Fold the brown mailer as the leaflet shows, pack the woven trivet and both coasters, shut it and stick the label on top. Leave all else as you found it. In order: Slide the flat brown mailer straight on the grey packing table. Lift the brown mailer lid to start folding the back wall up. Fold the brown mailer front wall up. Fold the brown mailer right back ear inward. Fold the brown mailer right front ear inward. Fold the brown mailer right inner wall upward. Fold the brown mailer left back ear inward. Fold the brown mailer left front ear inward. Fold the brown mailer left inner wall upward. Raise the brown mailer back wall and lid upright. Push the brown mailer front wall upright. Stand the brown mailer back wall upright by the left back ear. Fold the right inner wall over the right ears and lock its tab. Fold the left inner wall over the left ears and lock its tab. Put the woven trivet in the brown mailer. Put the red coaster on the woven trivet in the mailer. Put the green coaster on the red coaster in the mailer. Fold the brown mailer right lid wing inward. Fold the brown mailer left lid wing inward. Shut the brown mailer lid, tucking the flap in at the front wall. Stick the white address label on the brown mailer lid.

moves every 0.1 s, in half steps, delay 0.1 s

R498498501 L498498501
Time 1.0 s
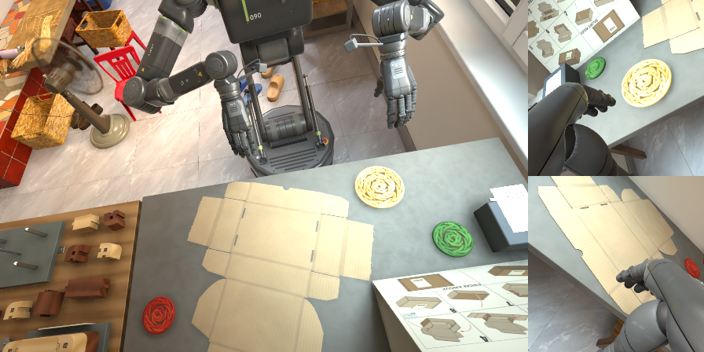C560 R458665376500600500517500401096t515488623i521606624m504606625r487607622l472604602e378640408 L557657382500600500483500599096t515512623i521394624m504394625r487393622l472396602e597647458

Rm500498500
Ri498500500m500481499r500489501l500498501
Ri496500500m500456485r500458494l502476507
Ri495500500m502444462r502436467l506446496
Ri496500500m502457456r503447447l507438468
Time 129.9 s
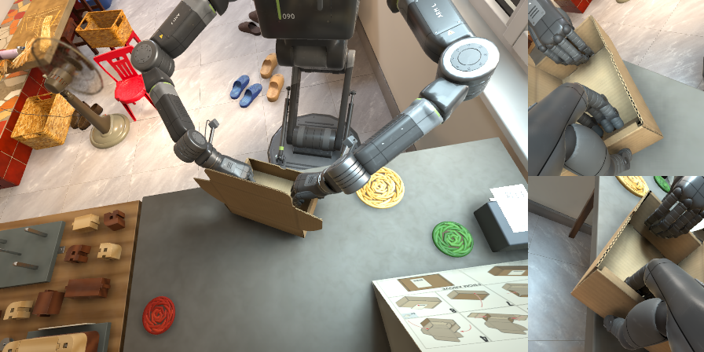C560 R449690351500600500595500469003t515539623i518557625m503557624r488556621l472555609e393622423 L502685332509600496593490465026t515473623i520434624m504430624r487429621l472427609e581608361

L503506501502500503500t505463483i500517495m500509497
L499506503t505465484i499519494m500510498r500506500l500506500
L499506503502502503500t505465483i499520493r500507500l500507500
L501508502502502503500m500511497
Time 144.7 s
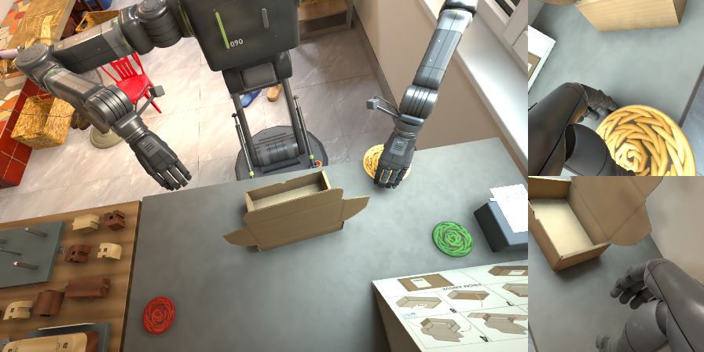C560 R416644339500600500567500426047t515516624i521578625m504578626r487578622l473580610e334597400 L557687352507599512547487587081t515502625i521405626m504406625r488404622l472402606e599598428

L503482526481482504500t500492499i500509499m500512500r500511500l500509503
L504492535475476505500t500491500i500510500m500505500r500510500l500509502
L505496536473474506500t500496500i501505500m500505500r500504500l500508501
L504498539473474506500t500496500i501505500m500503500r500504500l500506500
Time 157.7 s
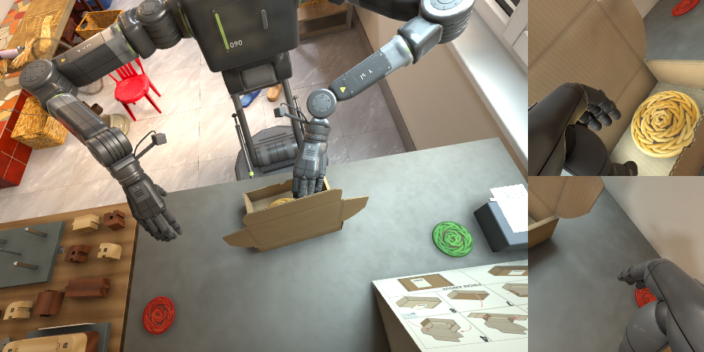C560 R407657309500600500538500408096t515481619i521609623m504614621r487614617l472608600e342601384 L501666332493598479528522594055t515488624i521418625m504418625r487418622l473416609e582596397

R472536403498532501500t501499500l499504497 L611504513509478499500t500505500i500495500m500494500r500494500l500494500e547486563
R470538404498534501500 L612508498511478499500t500511500i500489500m500489500r500489500l500489498e538480554
R470538404498534501500t501500500 L611510480509478499500t500516500i500484500m500484500r500484500l500487496
R470538404498534501500t499500500l500502499 L606512464509480499500t500518500i500483500m500483500r500484500l500488495
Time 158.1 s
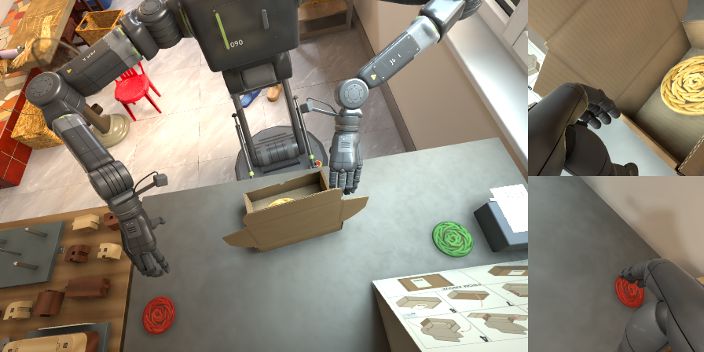C560 R401665290500600501516501401096t516480619i521612622m504614621r487614617l472611598e350604373 L524667334496599484513516598069t515495624i521411625m504411625r487410622l472408608e590593408

R472538403498534501500 L602516453507482500500t500518497i500483497m500482498r500482498l499486492
R472538403498534501500 L598516446506482499500t500516494i500485494m500483495r500484495l500489493e501490502
R470536404498532501500 L600516445506482499500t500511495i500491495e496492493
R472534410498530501500e587520443 L595514445506484499500i500493496l500495497e490490483
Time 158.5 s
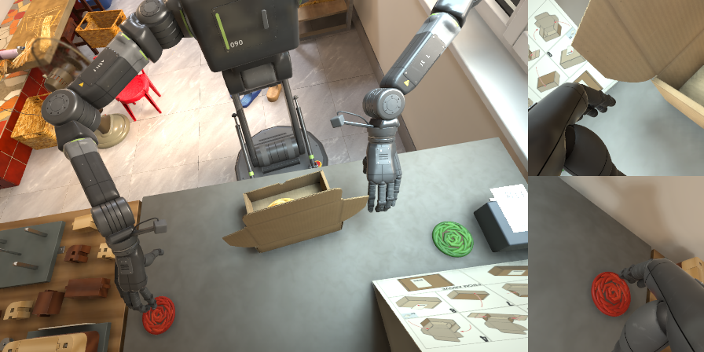C560 R395673270500600501493501400096t515480619i521612622m504614621r487614617l472612597e363610362 L544671324498599489500511599096t515516621i521393624m504389623r487389619l473396602e591592410

R478528425498528501500 L595516445506484499500t500502499i500495497r500498499e486496480
R485518442497522499500 L596514443506482499500i500496497e486514476
R490512467498512501500 L596520447506482499500i500496497l499496497
R494506485 L595520448506484499500i500496497
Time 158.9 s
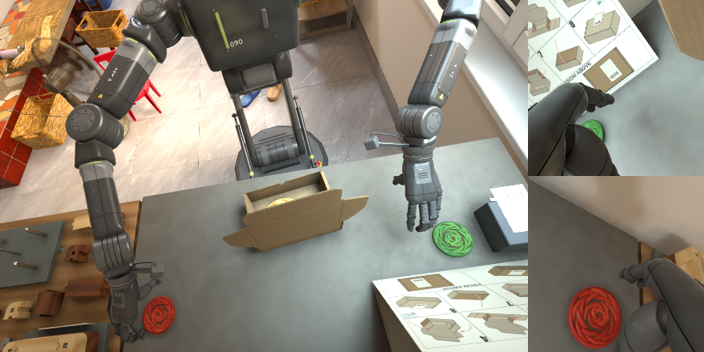C560 R391679256500600501476501403096t515480619i521612622m504614621r487614617l472612597e378613354 L564674313499600494488506599096t515520619i521391623m504386621r487386617l473392600e589594405

L594512444504484500500i500496497
L590514448506484499500i501496497l499497498
L578514455503486498500i501496497
L559510466503488498500i501496497
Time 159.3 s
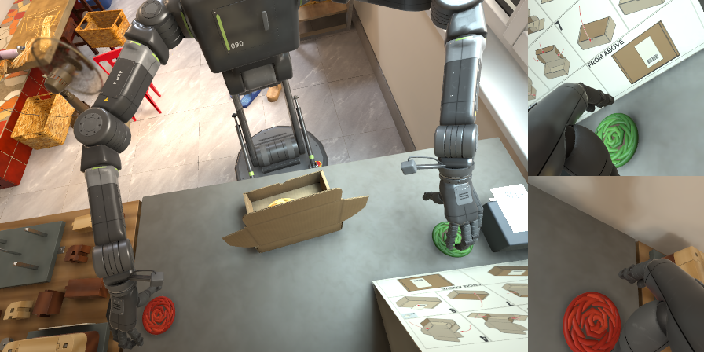C560 R391679254500600500476500403096t515480619i521612622m504614621r487614617l472612597e379613353 L583678302499600499477501597096t515520619i521391623m504386621r487386617l472390598e583599398

L535506480i500496497
L514500492i500496497
Li500496497
Li500496497
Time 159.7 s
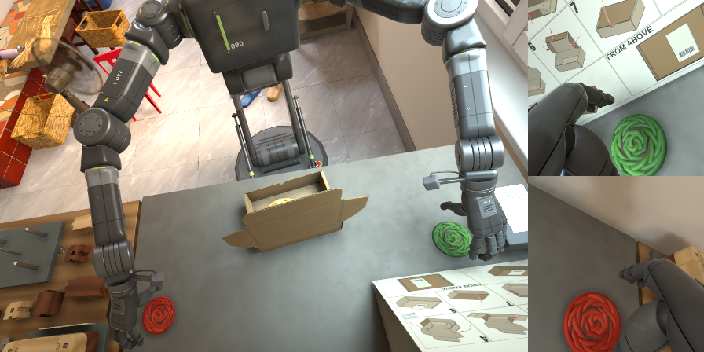C560 R391679254500600500476500403096t515480619i521612622m504614621r487614617l472612597e379613353 L589679298500600500473500596096t515520619i521391623m504386621r487386617l471388597e581602395

Li500496497
Li500496497
Li500496497
Li500496497
L499496503i500496497
Li501496497
Li501496497
Li501496497
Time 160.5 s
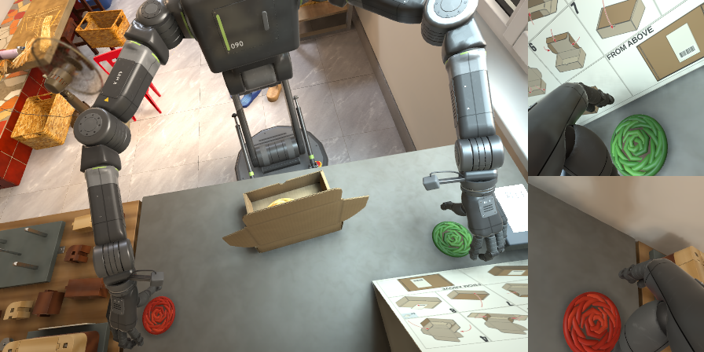C560 R391679254500600500476500403096t515480619i521612622m504614621r487614617l472612597e379613353 L589679298500600500473500596096t515520619i521391623m504386621r487386617l471388597e581602395

Li500496497
R499498503t500504502i501497501m500497502r500499501l500498502 Li500496497
R500510504t500504501i500496501m500499500r500496503l500496503 Li500496497
R500524504t500508503i500495502m500497501 Li500496497
R499540505t500501500i500502498m500499500 Li500496497
R498546504t500500501i501506498m500497502l499502499 Li500496497
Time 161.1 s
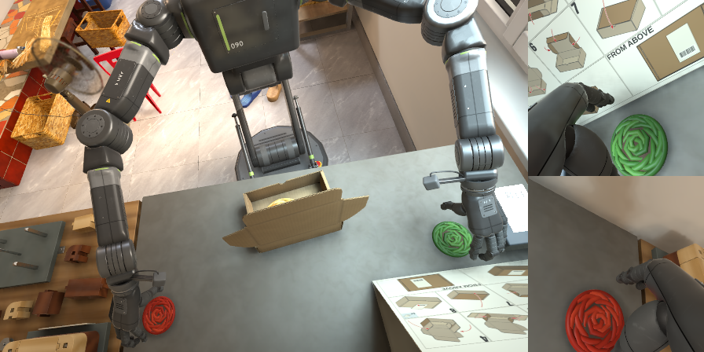C560 R391684255499600500476500403096t515486621i521604625m504612622r487611620l472607601e380616353 L589679298500600500473500596096t515520619i521391623m504386621r487386617l471388597e581602395

R498544504 Li500496497
R500534504i500506497 Li500496497
R500518504l500499500
Li501496497
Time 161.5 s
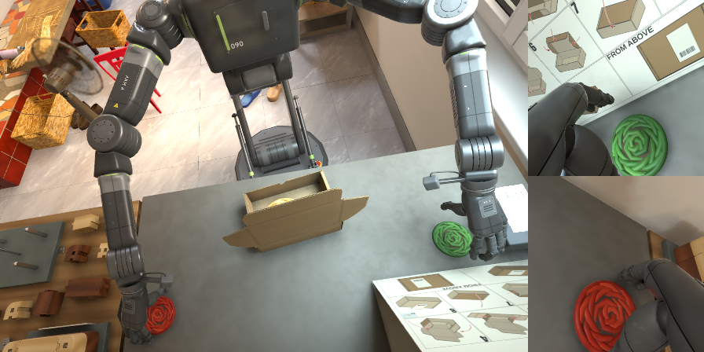C560 R390691255500600501476500403096t515484621i521609623m504610624r487611620l471609599e382619353 L589679298500600500473500596096t515520619i520391623m504386621r487386617l471388597e581602395

Li501496497
Rt500503502i500496502m500497502r500497502l500498502 Li501496497
Rt500509503i500490502m500492502r500491502l500494505 Li500496497
Rt500513503i500488502m500488502r500487502l500491506 Li500496497
Rt500512502i500494501m500488501r500488500l501491505 Li500496497
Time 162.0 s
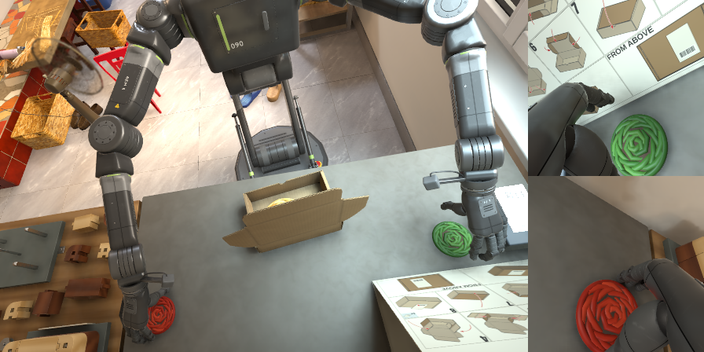C560 R390691255500600500476500403096t515489623i520600625m504606625r487605622l472604602e383620353 L589679298500600500473500596096t515520619i521391623m504386621r487386617l471388597e581602395

Rt500502501i501500500m500501500r500495500 Li500496497
Rt500506502i500496501m500504500 Li500496497
Rt500511503i500491502m500502500 Li500496497
Rt500515503i499490502m500498500 Li500496497
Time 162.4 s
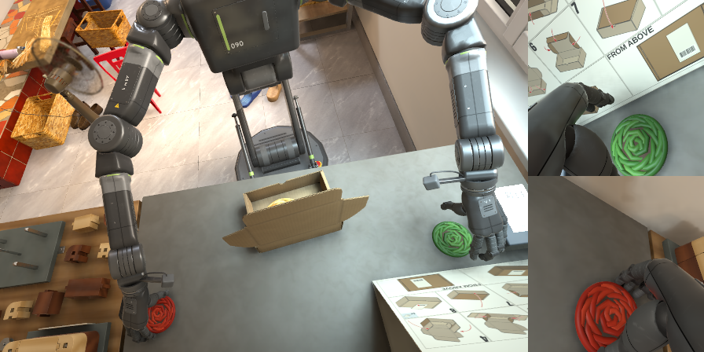C560 R390691255499600500476500403093t515493624i521600625m504603625r487597622l473597606e383620353 L589679298500600500473500596096t515520619i521390623m504386621r487386617l471388597e581602395

R499498503m500497500 Li500496497
R499490503t501513502i499489501m500496500r500499500
R499480503i500488502 Li501496497
R499472503 Li501496497
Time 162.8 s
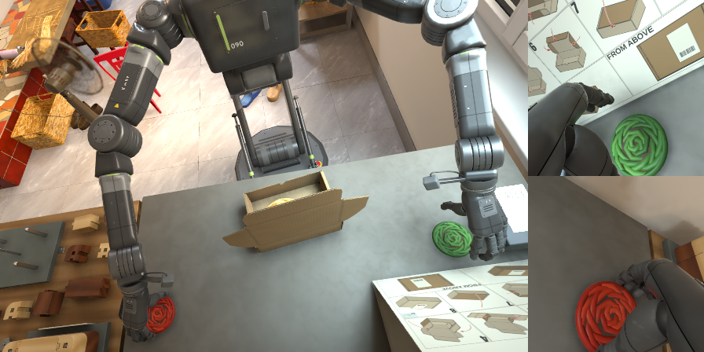C560 R390690255499600500476500403091t515494625i521600625m504601625r487597622l473597606e382619353 L589679298500600500473500596096t515520619i521390623m504386621r487386617l471388597e581602395

R501472502 Li501496497
R499480503 Li500496497
Li500496497
Li500496497
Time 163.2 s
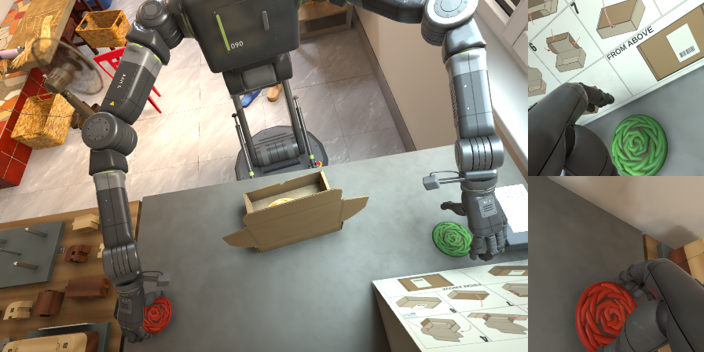C560 R390687255499600500476500403091t515494625i521600625m504601625r487597622l473597606e380617354 L589679298500600500473500596096t515520619i521390623m504386621r487386617l471388597e581602395

Li500496497
Li500496497
Li500496497
Li500496497
R502496503 Li500496497
Li500496497
Li501496497
Li501496497
Li501496497
Li500496497
R499488503t502512502i498488502m501499501 Li500497497
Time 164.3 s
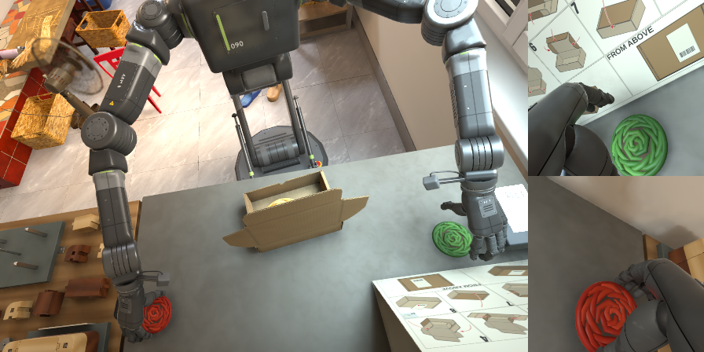C560 R390686255500600500476500403091t515494625i521600625m504601625r487597622l473597606e380617354 L589679298500600500473500596096t515520619i521390623m504386621r487386617l471388597e581602395

R499470503e495482499
R505448509e480468505 Li500498498
R517430522500496500500e461460513
R534434543500488500500e444464523
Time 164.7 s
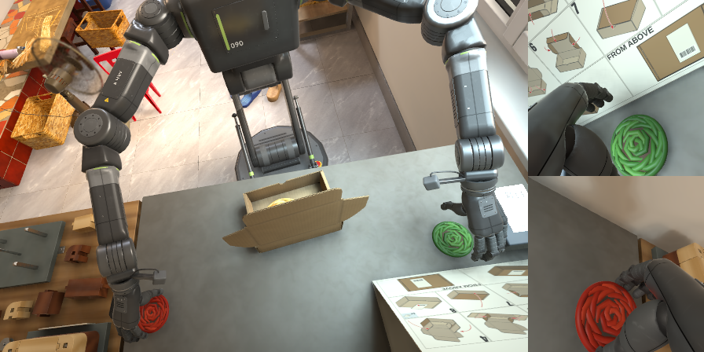C560 R392678257499600500477500403091t516494625i520599625m505601626r487597622l473597606e375612355 L589679298500600500473500596096t515520619i521387620m504386621r487386617l471388597e581601395

R554456566500480500500t499512502i500488502
R567478581500474500500
R573484587502472499500
R573486587502472499500
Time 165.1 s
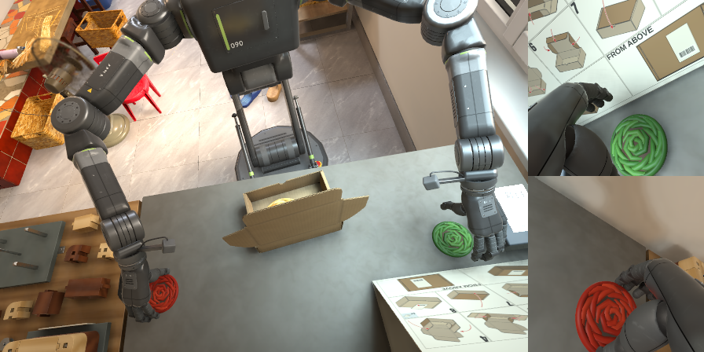C560 R404672271499600500492500400091t515494625i520599625m505601626r487597622l473597606e363608361 L589679298500600500473500596096t515520619i521387620m504386621r487386617l471388597e581602395

R575488586502472499500
R576488588502472499500e478492517
R573488587502472499500e481490515
R573488587502472499500e489490509
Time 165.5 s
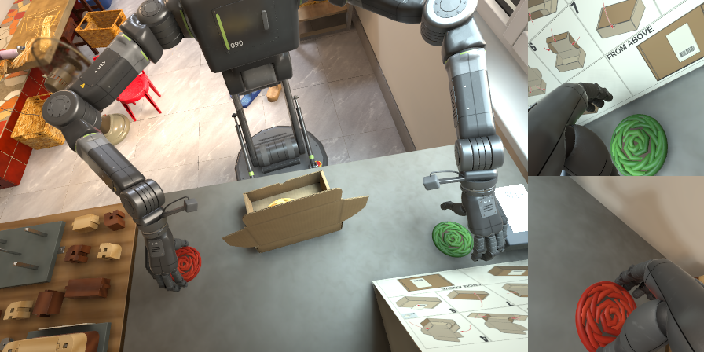C560 R418669288499600500511500401091t515494625i520599625m505601626r487597622l473597606e358606365 L589679298500600500473500596096t515520619i521387620m504386621r487386617l471388597e581601395

R573490587500472500500
R574486585500474500500
R574486585502474499500
R577488583502472499500
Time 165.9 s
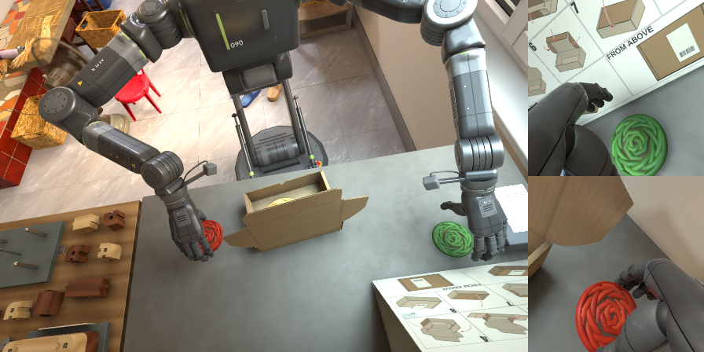C560 R431668303499600499527500404091t515494625i520599625m505601626r487597622l473597606e357606366 L589679298500600500473500596096t515520619i521387620m504386621r487386617l471388597e580602395

R581490578502470499500
R588494565500470500500t501511502i500487502m499499500e532500472
R597498553500468500500
R604502537500466500500
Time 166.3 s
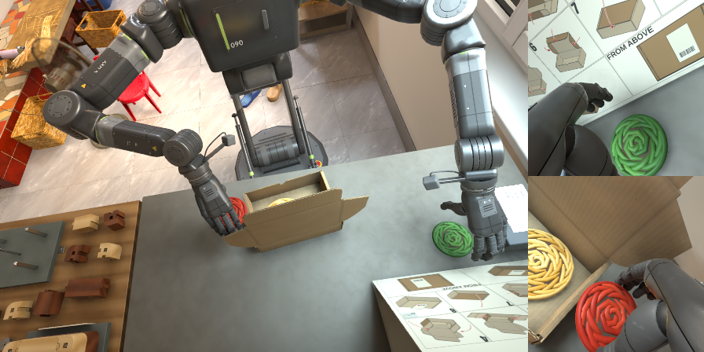C560 R451666318499600499549500413091t516494625i521599625m504601626r487597622l473597606e363607361 L589679298500600500473500596096t515520619i521387620m504386621r487386617l471388597e580602395

R609504521502466499500
R606506508502468499500
R602508501499470498500e581504460
R591506501499474498500
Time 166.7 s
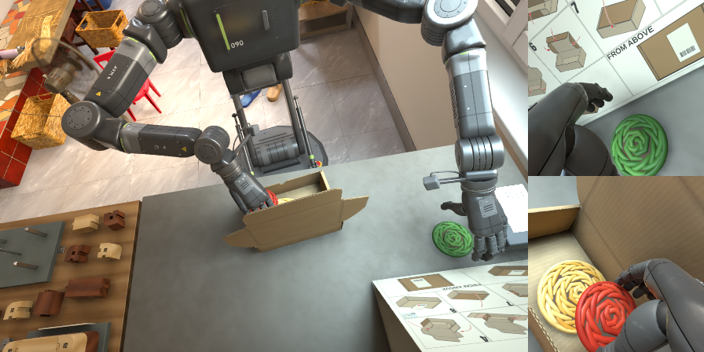C560 R472668321499600500567501426091t516494625i521599625m504601626r487597622l473597606e378609353 L589679298500600500473500596096t515520619i521387620m504386621r487386617l471388597e581602395

R567504501499480498500
R539502500500488500500
hold
L497496502
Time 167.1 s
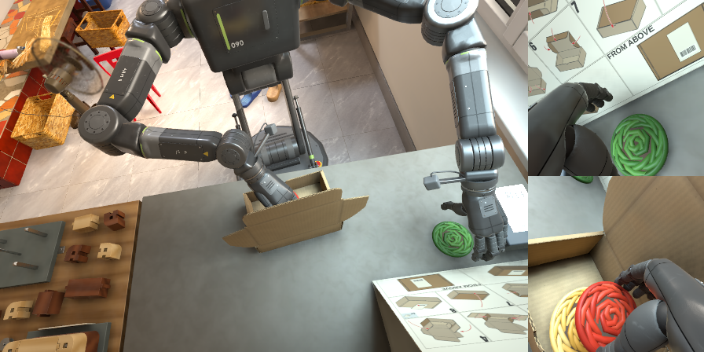C560 R482669321499600500574501433091t516494625i521599625m504601626r487597622l473597606e387609350 L589679298500600500473500596096t515520619i521387620m504386621r487386617l471388597e581601395

R497496502499500498500
hold
R498500501
R497514499
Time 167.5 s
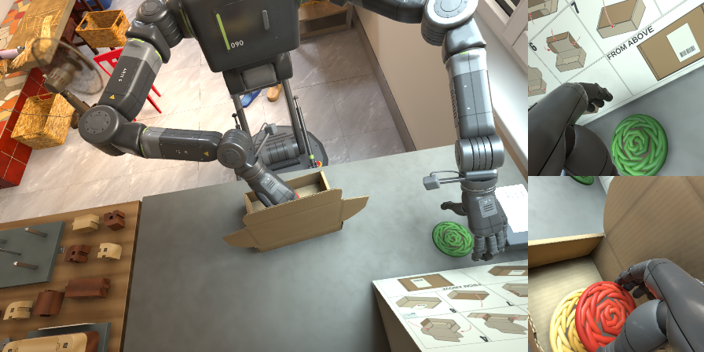C560 R482669321500600500575500433091t516494625i521599625m504601626r487597622l473597606e386609350 L589679298500600500473500596096t515520619i521387620m504386621r487386617l471388597e581601395

R497530499
R498550501
R498564501t499511502
R497560502
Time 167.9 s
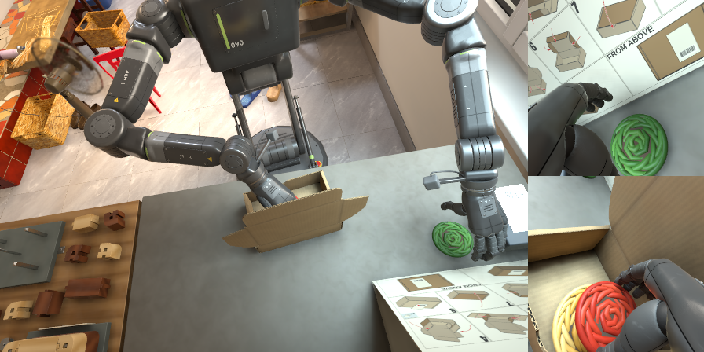C560 R482678321500600500574500433091t516494625i521599626m504601626r487597622l473597606e387615351 L589679298500600500473500596096t515520619i521387620m504386621r487386617l471388597e581602395

R497548502
R498534501e508516502
R499528503500498500500t501509502i500492502e507510500
R498514501t500503501i500497501e504504500
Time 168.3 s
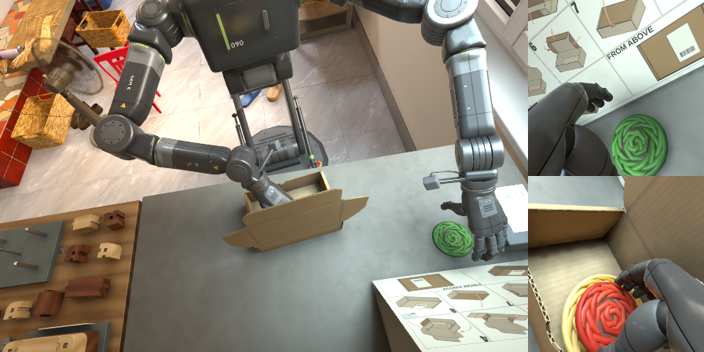C560 R482687321500600500575500434091t514493624i521599626m504600626r487597622l473597606e388619351 L589679298500600500473500596096t515520619i521387620m504386621r487386617l471388597e581601395

Rt500499500i500501500m500501500r500501500
Rt500499500i500501500m500502500r500502500l500501499
Rt500499500i500502500m500503500r500503500l500502499
Rt500498500i500502500m500503500r500503500l500503499
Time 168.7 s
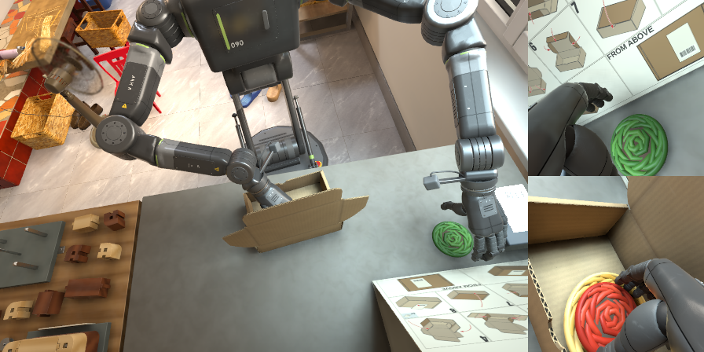C560 R482688321500600500575500434095t514491624i521601626m504602626r487598622l473596606e388619351 L589679298500600500473500596096t515520619i521387620m504386621r487386617l471388597e581601395

Rt500495498i500506498m500506498r500507500l499507497
Ri500506498r500510499l499508495
hold
hold
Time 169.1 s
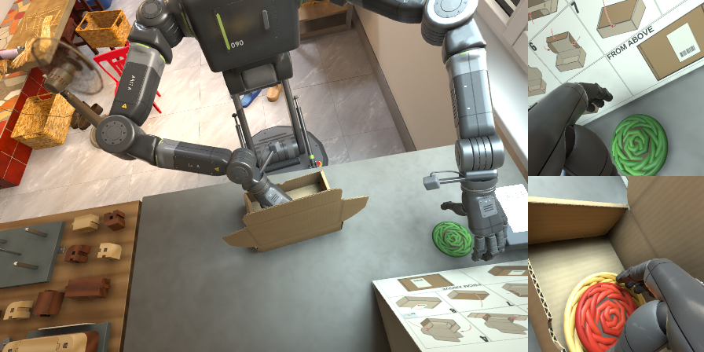C560 R482688321500600500575500434096t514487622i521606624m504607624r487607621l473602604e388619351 L589679298500600500473500596096t515520619i521387620m504386621r487386617l471388597e581601395

Rt501499500l499504498
hold
Rl499504498
hold
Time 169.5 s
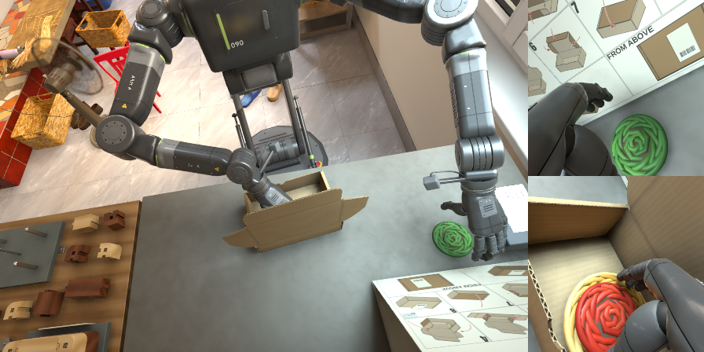C560 R482688321500600500575500434096t515486622i521608623m504608624r487609621l472606601e388619351 L589679298500600500473500596096t515520619i521387620m504386621r487386617l471388597e581602395

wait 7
R497498499
hold
hold
hold
R498482504 L498510501t500496502i500504502m500504503r500504502l500504503
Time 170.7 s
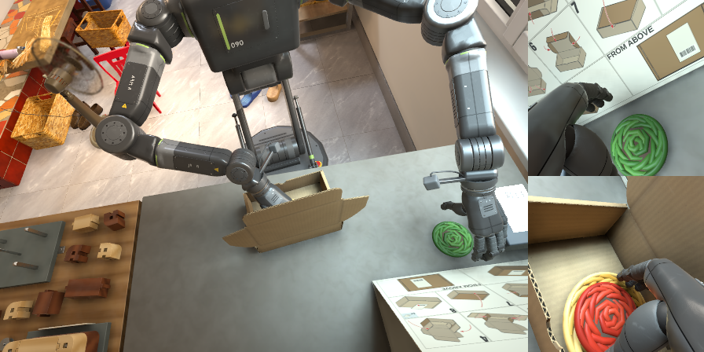C560 R482688320500600500575500434096t515486622i521608623m504608624r487609621l472606601e388619351 L589679298500600500473500596096t515520619i521387620m504386621r487386617l471388597e581602395

R498462504 L499524503t500496501i500503501m500501500
R497440511 L499540503t500498501i500502501m500502501r500501501
R492428518t500504501i500496501m500498501r500496501l500497502 L499546503r500501501
R479412524502504496500t500509502i500490502m500492501r500490501l500493504e469454502 L499544503t500496502i500502501m500502501
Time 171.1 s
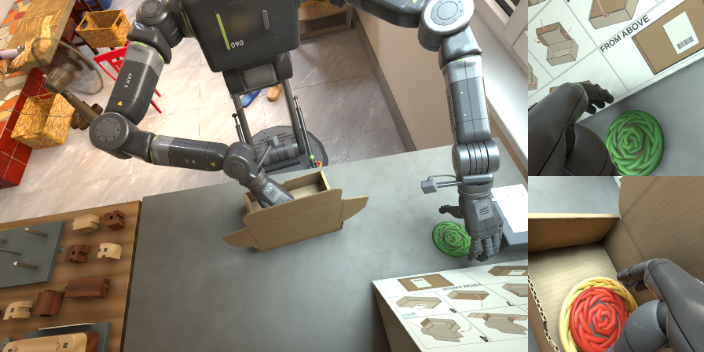C560 R481677322500600500575500434096t515486622i521607624m504608624r487609621l472606601e386614351 L589687298500600500473500596096t515517620i521389621m504388622r487388619l471392600e579606394

R464412521508508493500t500512502i500488502m500489501r500487501l501490505 L499532503t500501500i500501501m500501501r500502501l501504503
R440432504515514487500t499508501i500491500m500489500r500488500l501491504 L497516502t500495503i500506503m500506503r500507502l501508505
R420468486521520481500t499508500i500490500m500488500r500489500l500493503 Lt500492504i500510504m500511503r500512502l501511506
R408490472523524480500t499510500i500489500m500488500r500489500l500499501 L498488501t500489503i500512503m500512502
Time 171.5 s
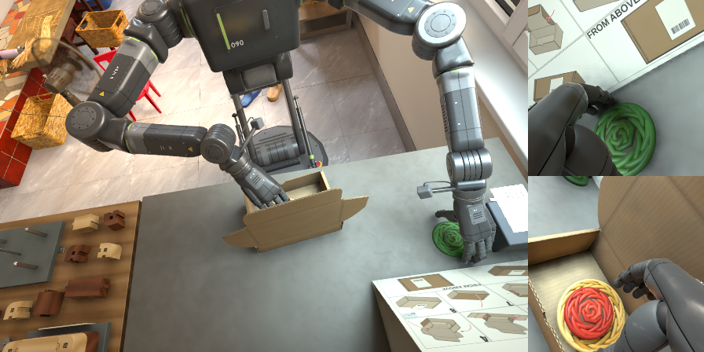C560 R471665324508599508569500427081t515498624i521593625m504595625r487593622l473595607e373608355 L589692299500600500473500596096t515513623i521395624m504394625r487395621l472399604e577610393

R408494472525524479500t500512500i500487500m500488500r500488500l500496502 L498478501t500489502m500510501l500503501
R411494473525522479500t500513500i500489500m500488500r500489500l500491502e433494548 L498472501i500505500r500505500l500501501e504478500
R412494472524522477500t500510500i500495500m500495500r500495500e439494546 L499474503t500496501i500501500m500501500r500505500l500502501
R418494469522524478500t500504500i500497500m500495500r500497500l500494501 L498480501t500490502i500504501m500502500
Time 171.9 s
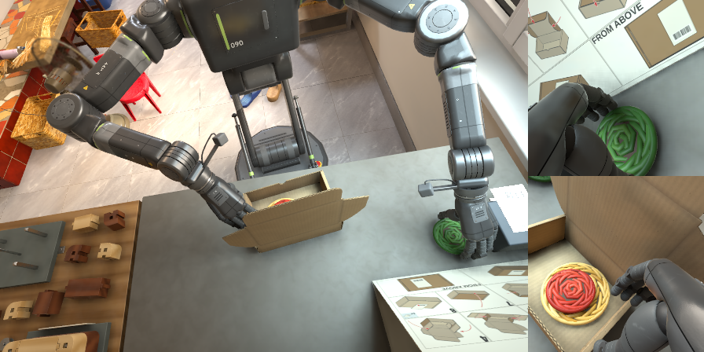C560 R454664318525594522557504418053t515512624i521580625m504581625r487580622l473586609e359607365 L589688298500600500473500596091t515507624i521401625m504401625r487404622l472403606e578606393

R422496464523524480500t500503500l500496500 L499490503t500484503i500507502m500503500
R440498456523524480500i500497500m500498500l500496500 Lt500483502i500509502m500505500
R457502444520526479500t500501500i500499500r500499500l500499500 Li500510502r500501500
R475504436520526479500t500503500i500498500m500499500l500498500 Lm500506501
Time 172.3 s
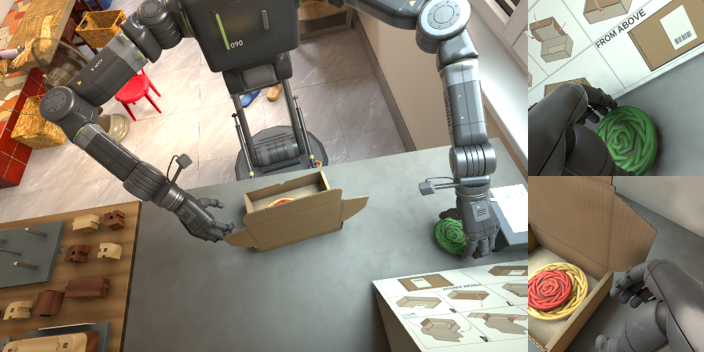C560 R442663309543585530543510410048t515515624i521577625m504579625r487579622l473582609e354609370 L589687299500600500473500596090t515505625i521400625m504400625r487406622l473405607e579606394

R484504431520526479500t500501500i500501500
R490504430519526480500
R490502434515526482500t500499500
R492502449513520486500
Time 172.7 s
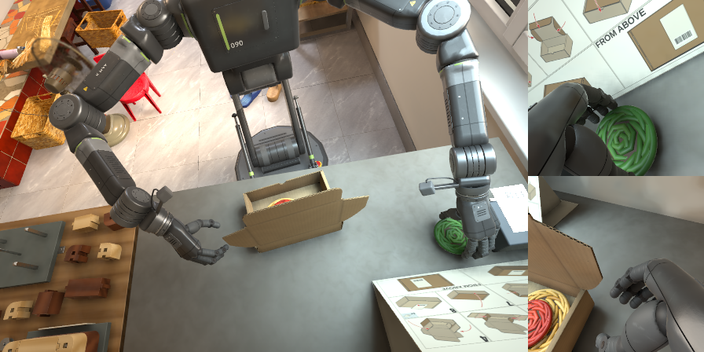C560 R440664295560574532528518406047t515516624i521578625m504578625r487579622l473581609e358613366 L589687298500600500473500596090t515505624i521401625m504400626r487406622l473405607e579606394

R494500465510514490500m500501500
R497500483e513500490
hold
hold
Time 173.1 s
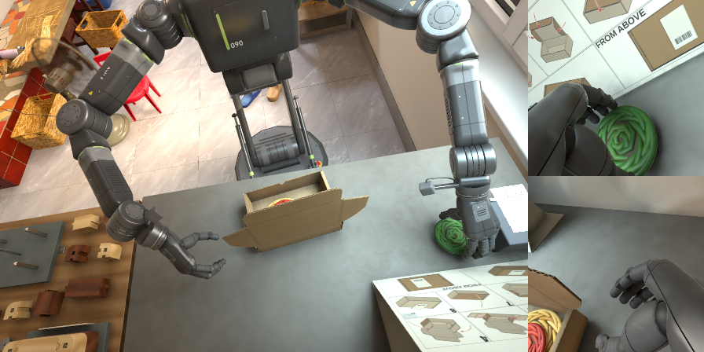C560 R439664290565569531523521405048t515515624i521578625m504579625r487579622l473581609e361614364 L589687298500600500473500596090t515505624i521401625m504400626r487406622l473405607e579606394

hold
hold
L498480501
L498460504
L487436510500502500500
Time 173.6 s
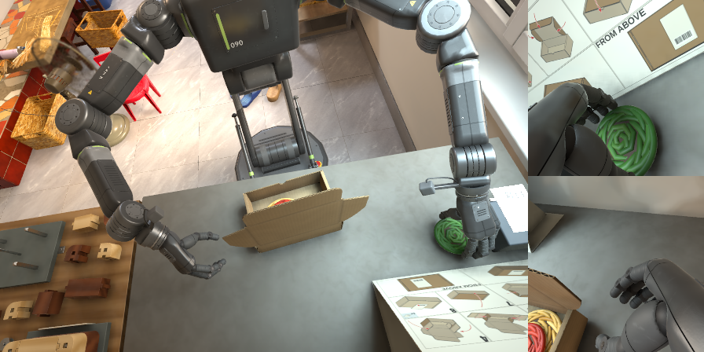C560 R439664290565569531523521405048t515515624i521578625m504579625r487579622l473581609e361614364 L589685298500600500473500596090t515505624i521401625m504400626r487406622l473405607e580604394

L469428522500504500500
L440442537500508500500
R499498503 L418466549500512500500e523454528
L406484556501516502500
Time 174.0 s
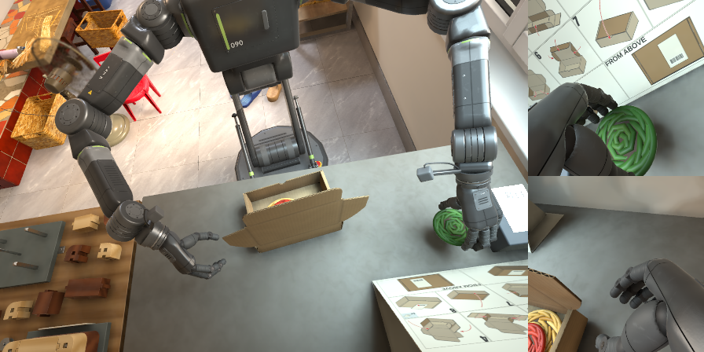C560 R439664290565569531523521405048t515515624i521578625m504579625r487579622l473581609e361614365 L581673303500600500477500597090t515505624i521401625m504400626r487406622l473405607e585593400

L402486558501516502500e521488529
L402488558501516502500e518502524
L402486558500516500500e514500520
L404484557500516500500e507490512
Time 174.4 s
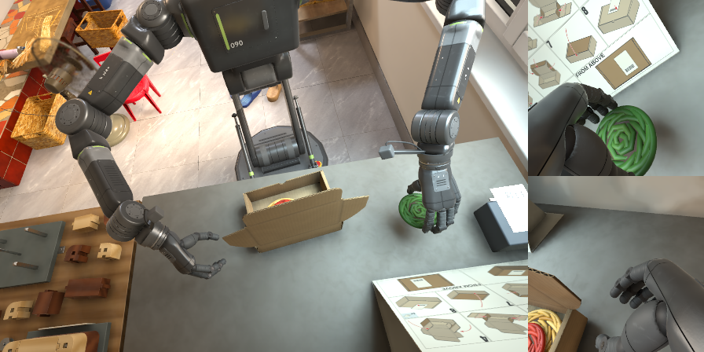C560 R439664290565569531523521405048t515515624i521578625m504579625r487579622l473581609e361614364 L562671314500600500488500599090t515505624i521401625m504400626r487406622l473405607e589591406

L404486557500514500500
L404488557503514501500
L401488557503516501500
L402486554501518502500
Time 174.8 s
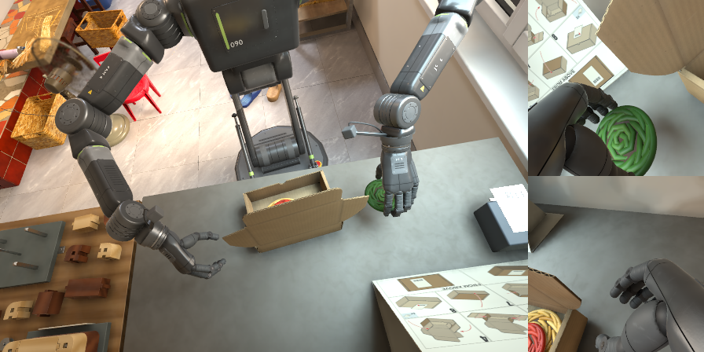C560 R439664290565569531523521405048t515515624i521578625m504579625r487579622l473581609e361614364 L542668325500600500498500600090t515505624i521401625m504400626r487406622l473405607e589590407

L399488549500518500500e484494477
L398490535500518500500e470492460
L392494520500518500500i499510502m501506500e458494446
L392500500501520502500e448502438
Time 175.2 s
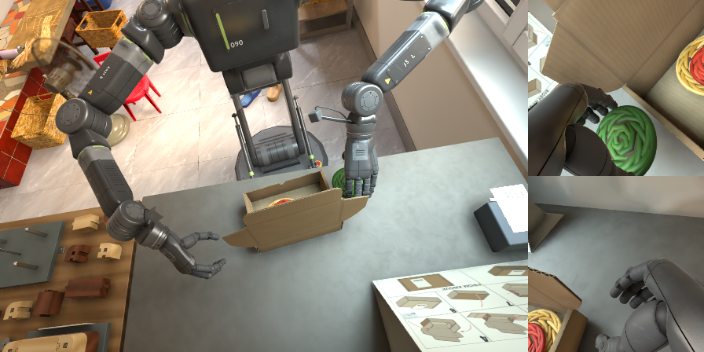C560 R439664290565569531523521405048t515515624i521578625m504579625r487579622l473581609e361614364 L522666334500600500510500599090t515505624i521401625m504400626r487406622l473405607e584589400

L389504483501522502500e438504432
L396506467500520500500e428506431
L399504461500520500500e424506435
L404508461500520500500e423506443
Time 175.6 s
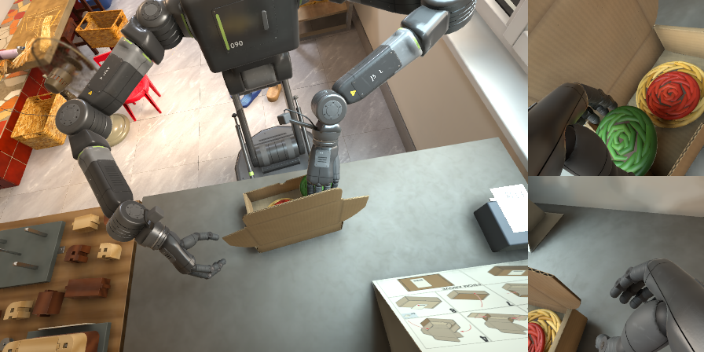C560 R439664290565569531523521405048t515515624i521578625m504579625r487579622l473581609e361614364 L500667329500600500524500597090t515505624i521401626m504401625r487406622l473405607e570590386

L409506462498518501500
L429502469498514501500
L452504481498510501500
L476500491498506501500
